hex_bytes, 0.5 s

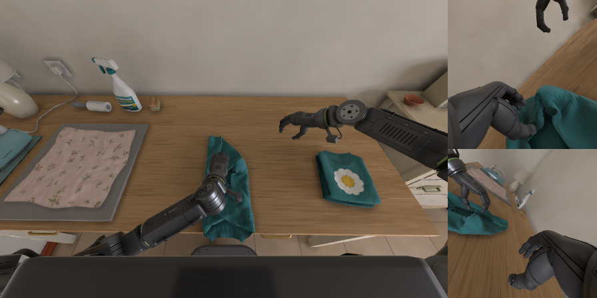R 242 461 400, -17 98 11, -82 -20 53, 40, tips 13 13 104, 18 66 105, 3 66 105, -10 66 102, -23 68 92. L 2 550 312, 7 88 47, -14 48 -87, 36, tips 12 -15 105, 18 -63 106, 3 -64 106, -11 -64 102, -24 -65 92. Base. Head 0 54. Camera 1403, 0 81 58, 100 0 0

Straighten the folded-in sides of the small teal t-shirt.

8008008008008008008238008008008008008008008008008008008008008008007F985391C8008008008A7800800800800800800800800800800800800800800800800800800800800
